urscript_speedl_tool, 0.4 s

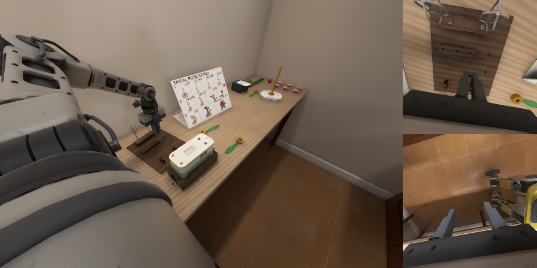R 346 207 -22, 0 100 0, -71 0 -71, 60. L -223 444 511, 0 100 0, 65 0 76, 8. Base. Head 45 42. Camera 552, 0 67 74, 100 0 0

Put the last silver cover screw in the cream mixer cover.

speedl(in_tool([0.000, 0.000, 0.000, 0.00, 0.00, 0.00]), a=5) # right
rq_move(116) # right
speedl(in_tool([-0.139, 0.016, -0.048, 0.00, 0.01, -1.76]), a=5) # left
rq_move(255) # left
set_base([0.000, 0.000, 0.000])
set_head([0.00, 0.00])
